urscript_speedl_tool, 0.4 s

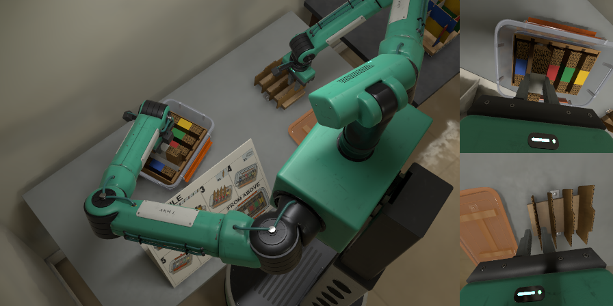R 270 1640 1003, -1 100 -1, -64 0 77, 20. L -166 1612 752, 1 100 0, 48 0 88, 26. Base. Camera 1749, 3 91 41, 100 -3 0

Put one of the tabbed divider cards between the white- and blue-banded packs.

speedl(in_tool([-0.005, 0.003, 0.055, 0.01, 0.00, 0.00]), a=5) # right
rq_move(254) # right
speedl(in_tool([0.001, -0.002, 0.127, 0.01, 0.00, 0.00]), a=5) # left
rq_move(255) # left
set_base([0.000, 0.000, 0.000])
